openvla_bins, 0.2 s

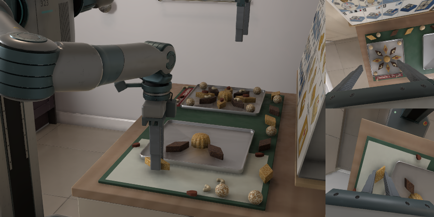R -14 129 1060, 0 94 34, 15 -34 93, 29. L 281 -262 1536, -1 94 34, -31 32 -90, 128. Base. Camera 518, 0 -94 -34

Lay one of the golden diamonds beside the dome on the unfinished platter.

135 109 147 128 120 125 54 128 128 128 128 128 128 255 128 128 128
